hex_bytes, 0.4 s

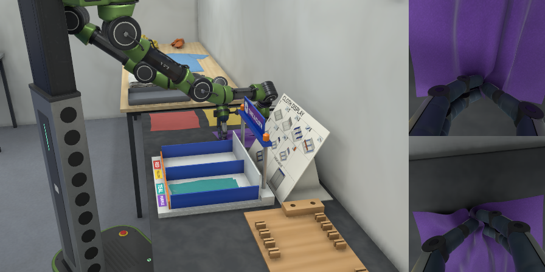R 263 777 1769, 3 100 -1, 17 -2 -99, 0, tips 0 -6 145, 12 8 148, -12 14 145. L 71 778 1740, 0 100 1, 18 1 -98, 0, tips 0 16 144, 12 0 145, -12 0 145. Base. Camera 795, -1 41 91, 100 2 0

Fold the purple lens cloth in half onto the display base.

7FC807770800800800FFF80083A7E68007D07E88007CD7F78047FC77A800800800FFF8007C47E880082E7EA8008337EB800800800
